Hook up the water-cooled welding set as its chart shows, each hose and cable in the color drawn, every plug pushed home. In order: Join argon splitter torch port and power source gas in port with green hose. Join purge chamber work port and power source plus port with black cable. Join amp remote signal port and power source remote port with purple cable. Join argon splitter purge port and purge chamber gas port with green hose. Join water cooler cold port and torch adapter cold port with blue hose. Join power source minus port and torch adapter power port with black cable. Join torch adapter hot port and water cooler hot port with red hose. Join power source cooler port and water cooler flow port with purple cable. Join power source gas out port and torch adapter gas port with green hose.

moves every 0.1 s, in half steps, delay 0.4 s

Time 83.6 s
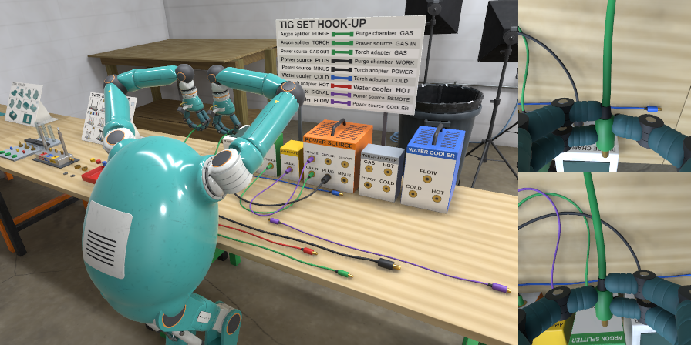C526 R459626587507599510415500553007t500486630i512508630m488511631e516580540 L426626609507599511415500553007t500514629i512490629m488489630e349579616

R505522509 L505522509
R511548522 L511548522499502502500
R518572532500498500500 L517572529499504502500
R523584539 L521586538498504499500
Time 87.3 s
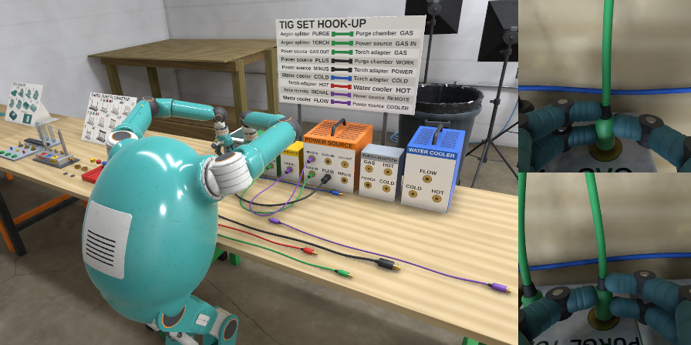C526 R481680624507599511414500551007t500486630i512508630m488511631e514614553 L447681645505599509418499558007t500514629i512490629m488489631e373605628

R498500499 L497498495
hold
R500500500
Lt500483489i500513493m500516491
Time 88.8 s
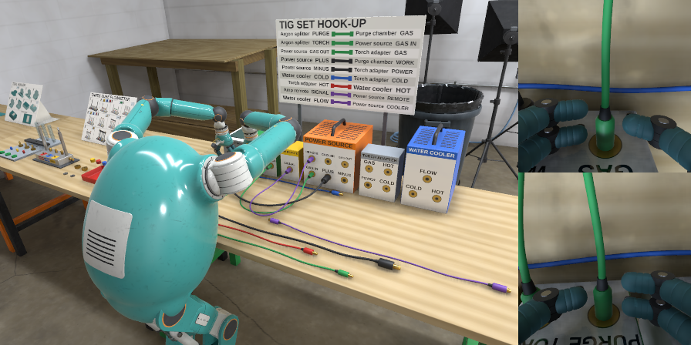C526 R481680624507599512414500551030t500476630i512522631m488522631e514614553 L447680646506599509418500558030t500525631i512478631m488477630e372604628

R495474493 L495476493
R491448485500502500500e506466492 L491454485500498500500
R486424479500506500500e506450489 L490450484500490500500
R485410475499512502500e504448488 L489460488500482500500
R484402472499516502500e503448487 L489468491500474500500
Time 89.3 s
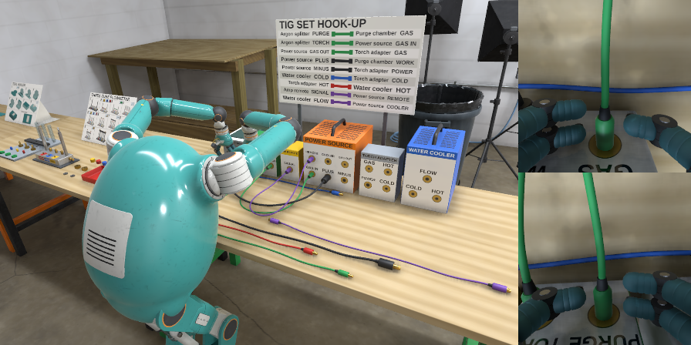C526 R481680624507599512414500551030t500476630i512523630m488523630e514614553 L447680645506599509418500558030t500524630i512477631m488477631e372604628

R491402470500520500500e503444484 L491470492500466500500
R509422464500526500500e513454477 L489474491499462502500
R532448457499530502500e529468467 L489474491499462502500
R554474449499534502500e542482457 L491474492500464500500e500490497
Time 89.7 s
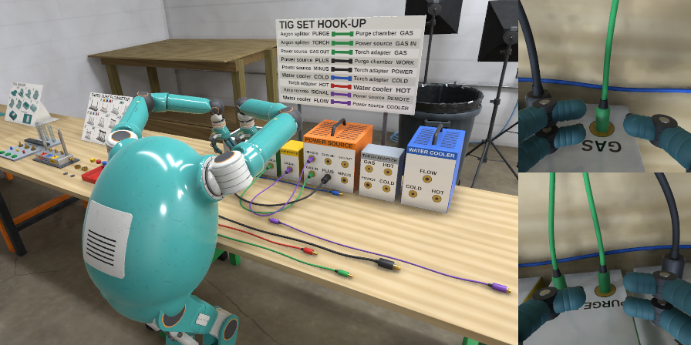C526 R478663619508599511418500557029t500476630i512523630m488523630e515605551 L445670642505599510413500550030t500524630i512477631m488477631e369600627

R568490447500536500500e550488448 L489472494500464500500e495478493
R574502444497536500500 L488474493500462500500e495480493
R575496442499536502500 L489470494503462500500
R575502442497538500500 L485480493500464500500
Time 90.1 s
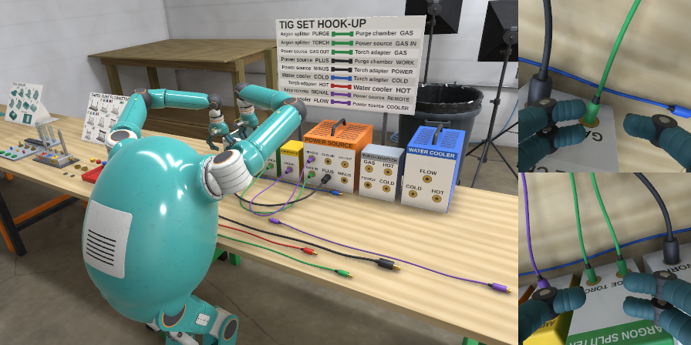C526 R481648611509599510431499572029t500476630i512523630m488523630e519595545 L442664641502599511403500524030t500524630i512477631m488477631e368596626

R577498444498538499500 L485476496500464500500
R577498444500536500500e539496433 L484478495499464502500
R577498444500536500500e535496431 L483478496500462500500
R577500444499538502500e529494433 L481480498500462500500
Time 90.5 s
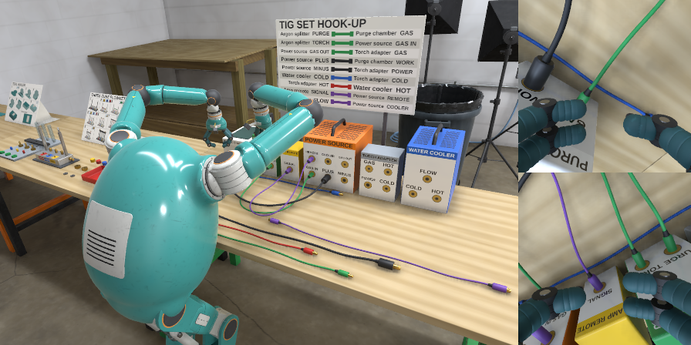C526 R498647598511599507453499588029t500476630i512523630m488522630e530594533 L440658639499599512400500496030t500524630i512477631m488477631e367592625

R577502444497538500500 L481484498500464500500
R577498444500536500500 L478484498502464501500
R577496444500536500500 L478480498502464501500
R575500442500538500500 L478486498499462502500
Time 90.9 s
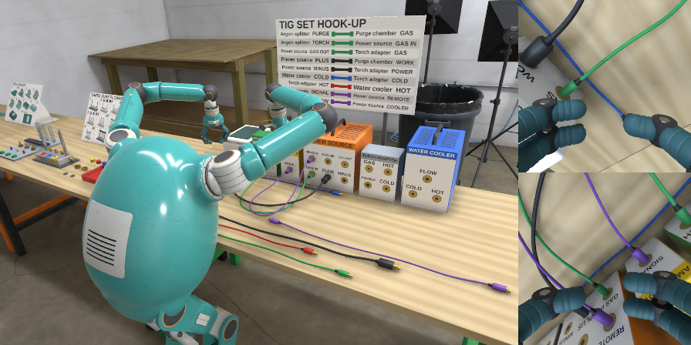C526 R514647586513599503479499598029t500476630i512523630m488522630e539593518 L436653638496599511405500469030t500524630i512477631m488477631e365589624

R577500444498538499500 L477488500500462500500e487488494
R577498444498536499500 L475488503500464500500e484486492
R577498444499536502500 L473488501500464500500
R575500442499536502500 L472492500500462500500
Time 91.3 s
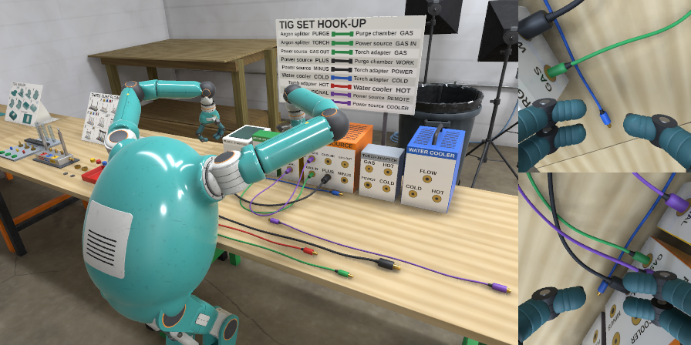C526 R531647573512599500507499600029t500476630i512523630m488522630e544593503 L431650638493599510417500444030t500524630i512477631m488477631e362588623

R575498445500536500500 L476488501502466501500
R566500451500532500500e499496460 L483494502500480500500
R553500460500526500500
R530498478498516499500
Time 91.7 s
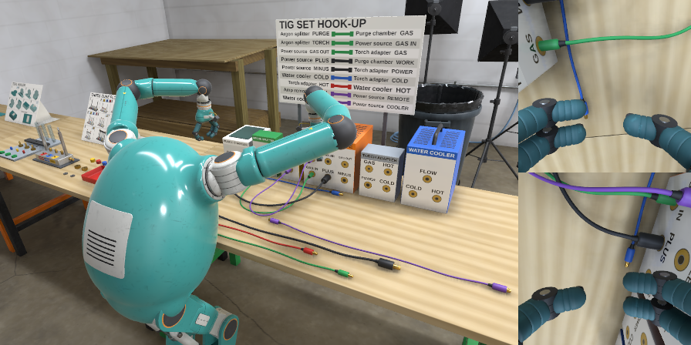C526 R547647561511599496534500594029t500476630i512523630m488522630e546595490 L426647638490599508436500423030t500524630i512477631m488477631e359586621

hold
hold
hold
B499500500
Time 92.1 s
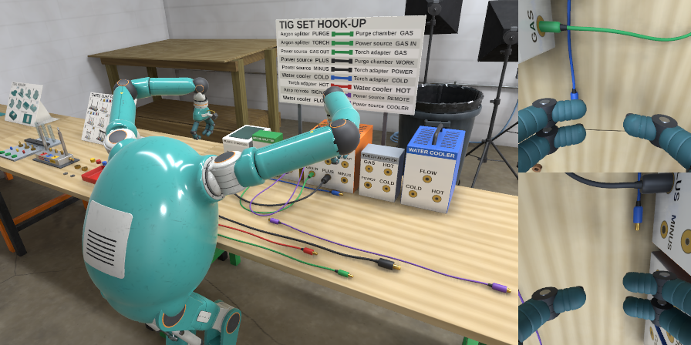C526 R560646551510599494554500584029t500476630i512523630m488522630e546594481 L423646638490599507446500416030t500524630i512477631m488477631e356585621

B493505500
B484513501
R494496498 B473521501
R491494498501500498500 L491498498500498500500 B466526502
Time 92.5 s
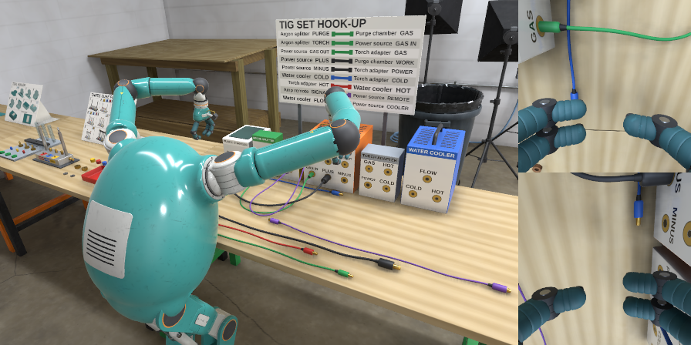C526 R561646551510599493555501584029t500476630i512523630m488522630e546595481 L423646638490599507446500416030t500524630i512477631m488477631e356585621

B465528502
B469525501
B477518501
B489509501
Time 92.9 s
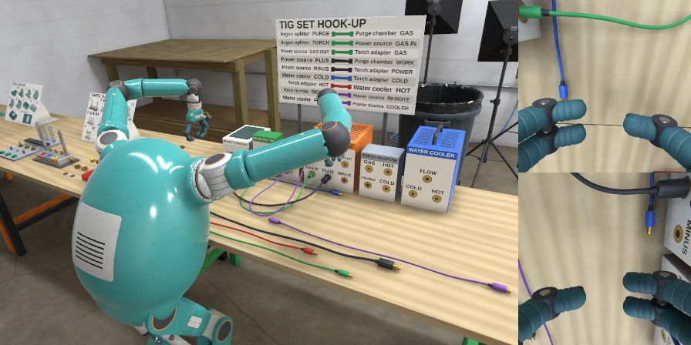C526 R551647548510599492555501584029t500476630i512523630m488522630e539595479 L413646635489599506446500416030t500524630i512477631m488477631e348585618

hold
hold
hold
hold
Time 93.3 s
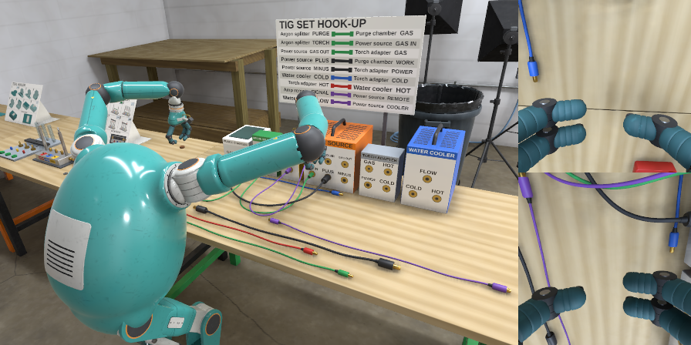C526 R535646543511599493554500584029t500476630i512523630m488522630e523595473 L397646629490599506447500415030t500524630i512477631m488477631e332585612

hold
hold
hold
R510516510502500501500t500494500i500506500m500506500 L509514515
